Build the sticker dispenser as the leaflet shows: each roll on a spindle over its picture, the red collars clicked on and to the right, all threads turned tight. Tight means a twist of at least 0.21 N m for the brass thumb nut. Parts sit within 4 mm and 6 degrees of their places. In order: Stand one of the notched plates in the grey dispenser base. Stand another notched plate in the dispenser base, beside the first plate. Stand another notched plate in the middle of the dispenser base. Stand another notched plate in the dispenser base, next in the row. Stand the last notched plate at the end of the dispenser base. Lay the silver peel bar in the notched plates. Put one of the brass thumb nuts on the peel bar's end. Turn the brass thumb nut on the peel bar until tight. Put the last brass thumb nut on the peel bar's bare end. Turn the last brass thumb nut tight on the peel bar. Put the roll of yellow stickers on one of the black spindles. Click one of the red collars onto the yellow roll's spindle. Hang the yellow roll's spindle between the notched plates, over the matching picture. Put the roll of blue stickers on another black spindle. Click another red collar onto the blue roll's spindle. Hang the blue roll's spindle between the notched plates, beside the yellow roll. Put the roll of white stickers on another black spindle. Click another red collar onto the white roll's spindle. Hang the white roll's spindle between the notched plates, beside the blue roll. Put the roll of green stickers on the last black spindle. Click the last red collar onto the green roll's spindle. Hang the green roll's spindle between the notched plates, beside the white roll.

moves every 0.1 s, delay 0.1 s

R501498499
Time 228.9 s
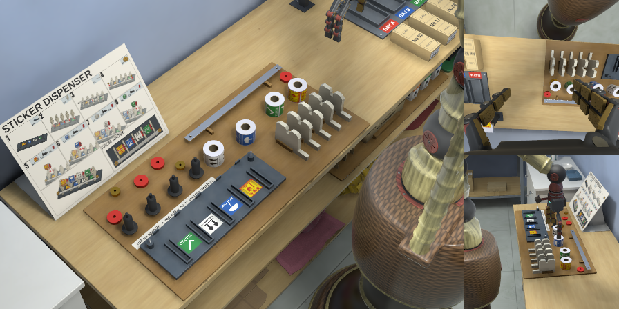C552 R577798596501600499440500420132e615680511

B499503500
B498511500
R500499497 B496522500
R498498495 B493532500
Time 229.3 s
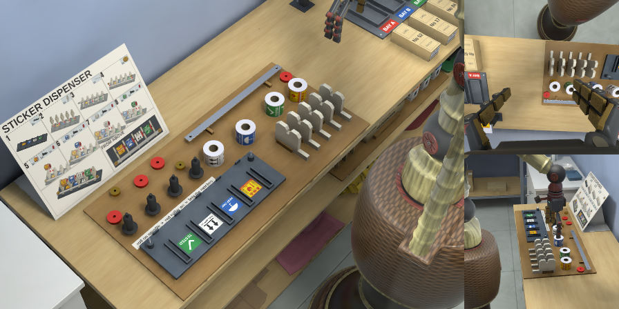C552 R577798594500600499440499420132e614680509

B491541500
B490548500
B489554500
B489557500
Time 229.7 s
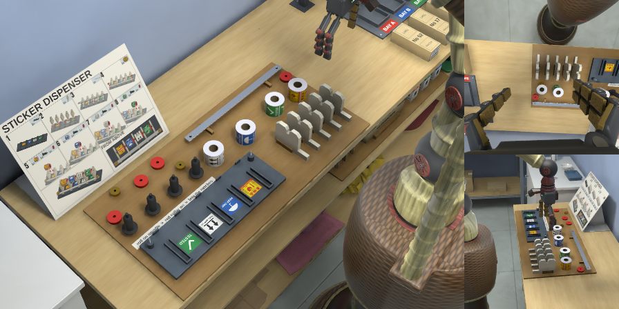C552 R568798576501600499440500420132e607680494

B488558500
B488557500
B489553501
B491547501
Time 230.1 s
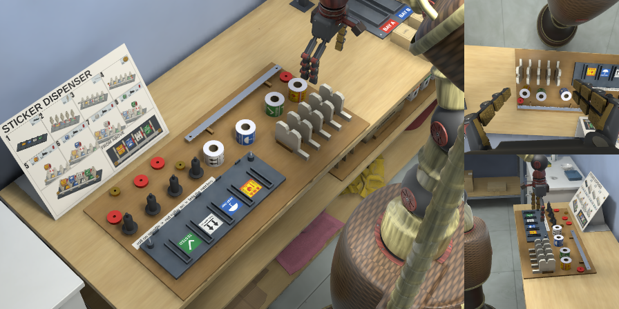C552 R557798554501600499440500420132e596680472

B492539500
B494530500
B496519500
B498509500
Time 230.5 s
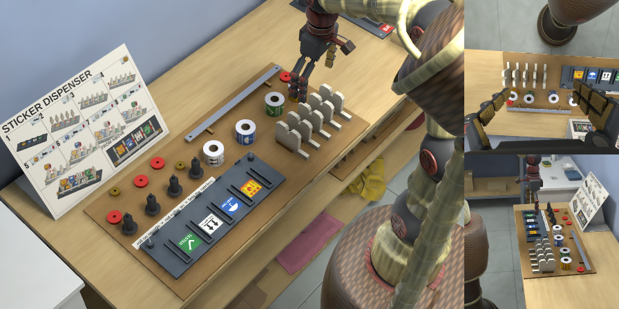C552 R550798540501600499440500420132e589680457

hold
hold
hold
hold
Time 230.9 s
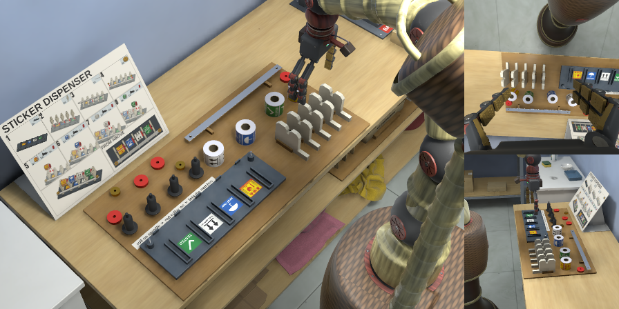C552 R550798539501600499440499420132e588680454

R500500498500504500460
R500502499500509500460
R499506501500517500460
R498509501500524500500
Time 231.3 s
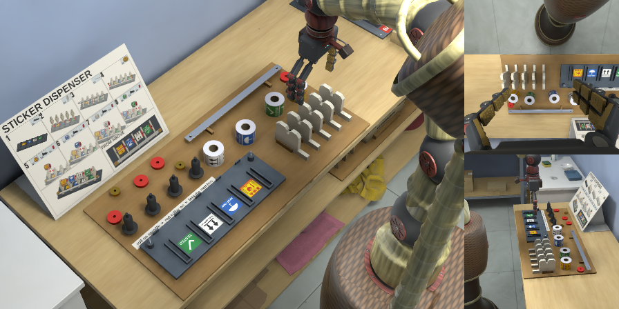C552 R550799539501600499433500426131e587680455

R497512501500530500460
R497512501501532500460
R497513501501533500460
R497513501500533501460
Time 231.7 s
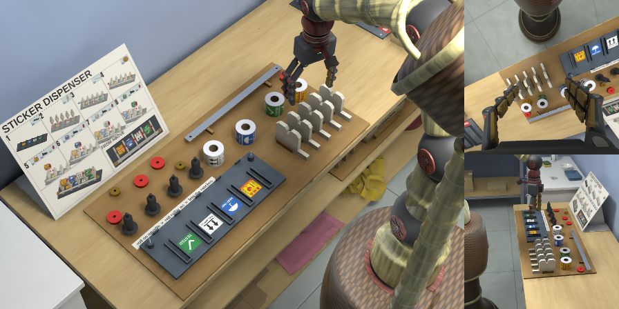C552 R548805540501600499407501462099e586682458

R497513501500533501460
R497512501500533500460
R497512501500533500460
R497513501500533500460
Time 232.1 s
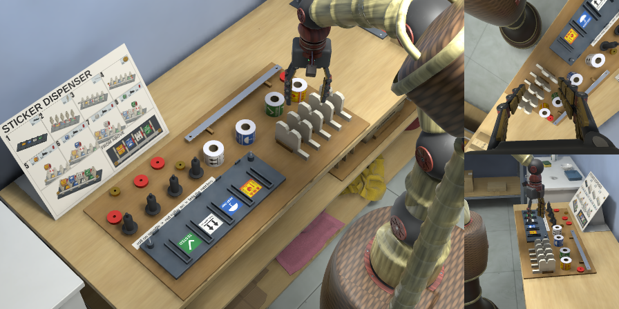C552 R547811541501600499401501511071e584683462

R497513501501533500463
R497513500501533500500
R497512500500533501500
R497512501500533501500
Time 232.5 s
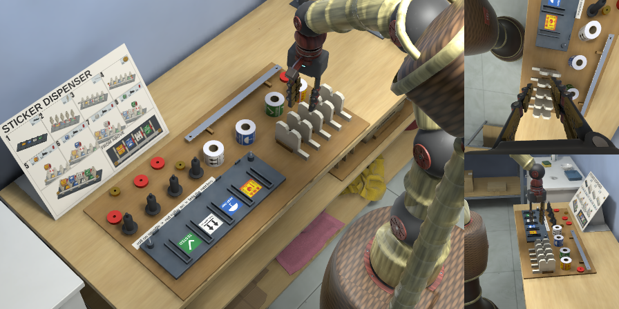C552 R545817542501600499418501557036e582685465

R497513502500533500500
R496513501501533500500
R496513501501533500500
R497512500500533500500
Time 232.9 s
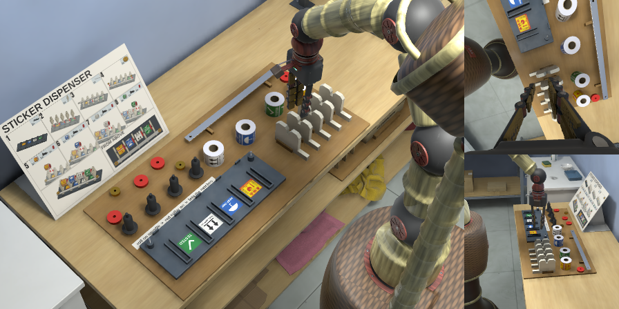C552 R543823543500600499454501589030e580688469

R497512501500533500500
R497513501500534500500
R497513501500534500500
R496513501501533500500
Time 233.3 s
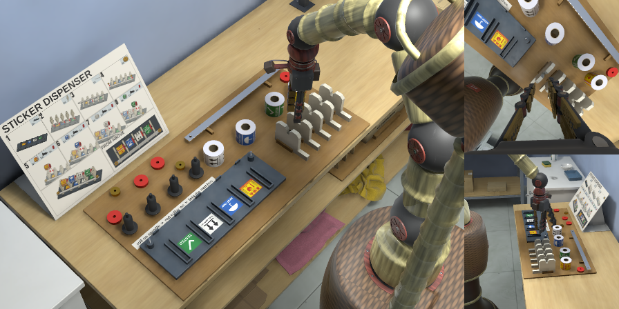C552 R542830544501600498502502600030e577690473

R496512501501533500500
R497512500501533501500
R497512501500531501500
R497511500500528500500
